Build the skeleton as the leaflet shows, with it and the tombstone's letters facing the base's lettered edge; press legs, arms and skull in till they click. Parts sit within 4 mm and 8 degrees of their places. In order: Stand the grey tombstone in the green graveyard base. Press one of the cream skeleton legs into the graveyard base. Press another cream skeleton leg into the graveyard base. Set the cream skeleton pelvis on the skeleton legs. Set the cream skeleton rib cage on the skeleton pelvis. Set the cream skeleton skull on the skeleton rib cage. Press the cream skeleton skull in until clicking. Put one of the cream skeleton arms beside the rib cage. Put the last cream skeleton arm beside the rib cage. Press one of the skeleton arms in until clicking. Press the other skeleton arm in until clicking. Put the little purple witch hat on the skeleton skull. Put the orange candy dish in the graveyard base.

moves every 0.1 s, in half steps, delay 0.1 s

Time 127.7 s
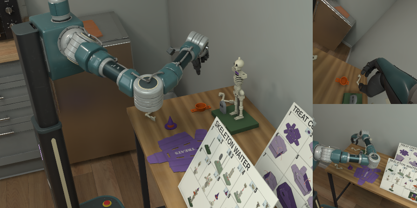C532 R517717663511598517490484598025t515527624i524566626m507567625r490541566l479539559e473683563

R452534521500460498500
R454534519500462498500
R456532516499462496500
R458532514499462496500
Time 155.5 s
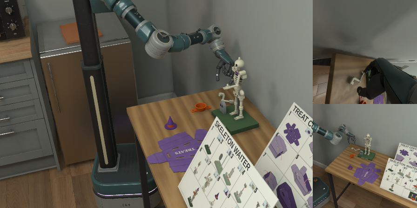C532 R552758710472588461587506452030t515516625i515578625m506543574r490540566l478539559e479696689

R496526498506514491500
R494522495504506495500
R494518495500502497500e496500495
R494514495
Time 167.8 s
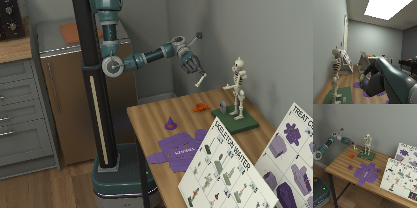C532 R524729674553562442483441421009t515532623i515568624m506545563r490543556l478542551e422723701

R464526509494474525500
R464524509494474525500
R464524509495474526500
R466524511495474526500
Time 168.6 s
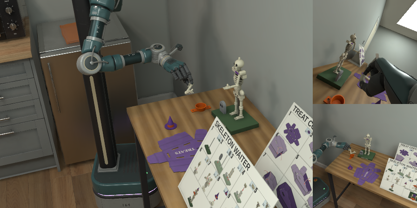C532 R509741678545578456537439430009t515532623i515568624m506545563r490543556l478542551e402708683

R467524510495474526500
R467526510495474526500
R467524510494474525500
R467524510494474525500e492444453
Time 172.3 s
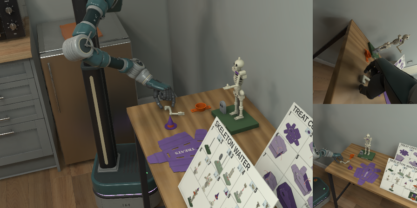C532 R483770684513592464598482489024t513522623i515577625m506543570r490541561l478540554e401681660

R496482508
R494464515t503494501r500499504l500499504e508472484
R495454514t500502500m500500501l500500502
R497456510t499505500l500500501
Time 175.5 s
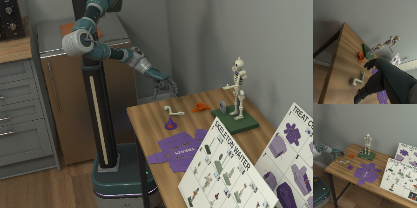C532 R483758685510593465595481476080t515499625i523593626m506593625r490540566l478539559e402676658

R512500486509536496500i500490500m500488500
R510500487508538497500t500503498i500489500m500488500
R512500489508538497500t500507499i500487500m500488500
R512500489509538496500t500510500i500488500m500488500
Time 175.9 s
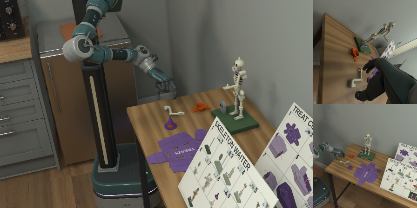C532 R485758682504595470584481449058t515506624i524579626m506578625r490540566l478539559e400685663

R512500486509538496500t500511500i500488500m500489500e502538523
R509500486508538494500t500511500i500495500m500495500e507538522
R509500486508538494500t500511500i500495500m500496500
R510500487509538496500t500510500
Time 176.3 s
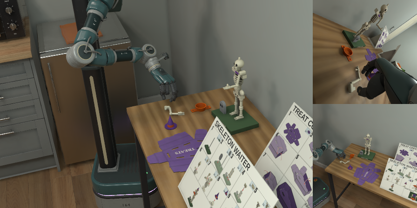C532 R487758679500597476566482427034t515520625i524569626m506569625r490540566l478539559e400694669

R510500487509536496500t501510498i499492498m500493498r500500499
R509500486508536497500t500501500i500499500m500499500r500500501
R509500486508538497500t500504499i500498499m500499499r500500501
R509500486509538496500t501517495i499493498m500494497r500501498l501500498e519532526
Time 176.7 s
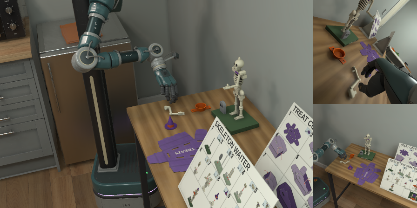C532 R489759676497599483543486411024t515526624i524565625m506565625r490540566l478539559e403703676

R509500486509538496500t500501500i500502500m500502500r500501500l501500500e520528523
R509500486509538496500l500500501
R509500486509536496500i501506502r500500501
R509500486509536496500m500502501
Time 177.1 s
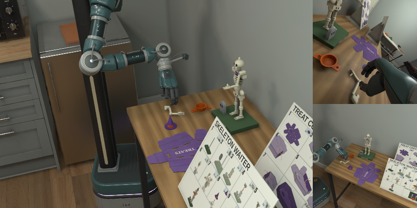C532 R491759673497600492516492402023t515529624i524566625m506566625r490541566l479539560e408709681

R508500487509536496500
R508500487508536494500
R506502488506530495500
R506508491506524498500
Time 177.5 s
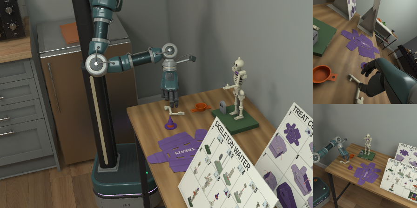C532 R493759671499600499490499400025t515527624i524567626m506567625r490541566l478539560e413715687

R502516496503514500500
R502520499500506500500e506502501
R498518501499502498500
R498512501
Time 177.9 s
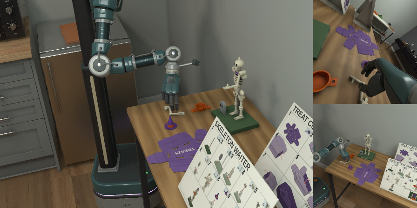C532 R494763670499600500483500401025t515527624i524567626m506567625r490541566l478539560e415716688

R498506501500500500500
R498500501
hold
hold
hold
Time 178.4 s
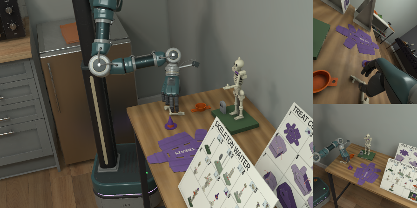C532 R493764670499600500483500401025t515527624i524567626m506567625r490541566l478539560e415716689

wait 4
R497510502
R497520502502500499500
R498524501
R498522501
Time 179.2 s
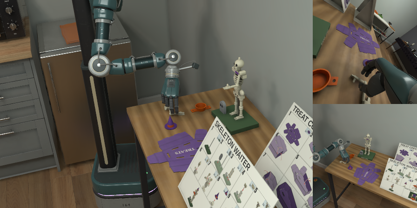C532 R493768670499600501483501401025t515527624i524567626m506567625r490541566l478539560e414717690

R500520503
R500518503
hold
R498502501
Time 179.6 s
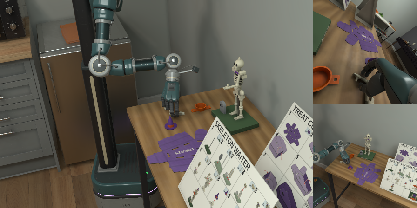C532 R493771670499600501483501401025t515527624i524567626m506567625r490541566l478539560e414717691

hold
Rt500504500i500494500m500495500
hold
Rt500504500i500494500m500495500
Rt500503500i500494499m500495500
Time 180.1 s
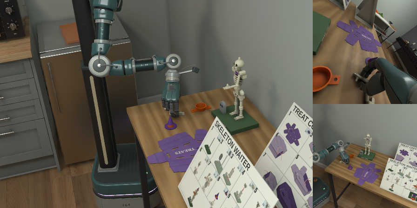C532 R493771670500600501483501401016t515531624i524561626m506562625r490541566l478539560e414717691

Rt500503500i500494500m500495500
Rt499503500i500495500m500495500
Rt499503500i500495500m500495500
Rt500503500i500494500m500495500
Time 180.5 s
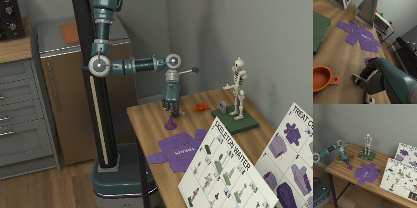C532 R493771670500600501483501401007t515534624i524555626m506557625r490541566l478539560e414717691

Rt500499500i500499500m500495500
Rt501504499i499498499m500499499l500500499
Rt501510497i498496498m500498498r500500498l501500498
Rt501515495i498494497m500497497r500500497l501500497
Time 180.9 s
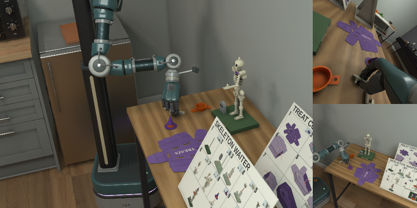C532 R493771670500600501483501401006t515534624i524554626m506555625r490541565l479539559e414717691

Rm500495497
Rt501513496i499493497m500494497r500500497l501500497
Rr500500497
Rl500500498
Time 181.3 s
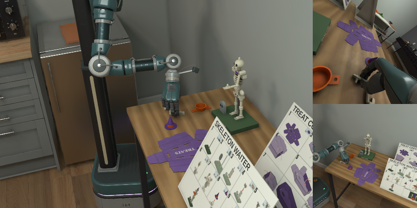C532 R493771670500600501483501401004t515535624i524554625m507555625r490540562l479539556e414717691

Rr500500497l500500498
hold
Rr500501497l500501498
R500484503
R501458502500498503500
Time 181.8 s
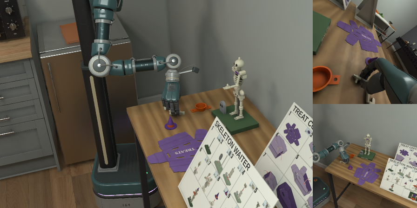C532 R493770670500600501483501401004t515535624i524554625m507555625r491541558l479540553e414717691

R507448500499490508500t502512496r499501498l500501498
R516456498496480515500e525482464
R522470496496472521500
R524476495497470522500
